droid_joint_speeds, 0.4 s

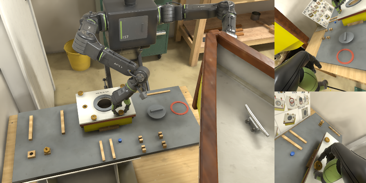R joints 106 15 -118 77 90 -102 145, 539 -168 131, 0 0 -100, 1 -100 0, 16, tips 14 25 124, 17 67 125, 6 45 63, -10 43 56, -22 42 51. L joints 115 68 -112 99 112 -54 -22, 497 296 190, 1 0 -100, -68 73 -1, 22, tips 15 -21 124, 15 -73 125, 7 -43 74, -10 -40 66, -21 -39 60. Torso joints 375. Base. Camera 1373 -308 1095, -69 18 -70, 25 97 1

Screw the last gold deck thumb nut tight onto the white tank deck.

[0.24, 0.55, -0.14, 0.96, -0.82, 0.94, -1.31, 0.82, 0.000, 0.000, 0.000, -0.002, 0.004, 0.000, 0.000, -0.001, 0.016, 0.000, -0.006, 0.017, 0.002, -0.009, 0.014, -0.01, 0.00, 0.00, 0.00, 0.00, 0.00, -0.01, 0.77, 0.000, 0.000, 0.000, 0.000, 0.000, 0.000, 0.000, 0.000, 0.000, 0.000, 0.000, 0.000, 0.000, 0.000, 0.000, 0.002, 0.000, 0.000, 0.000]
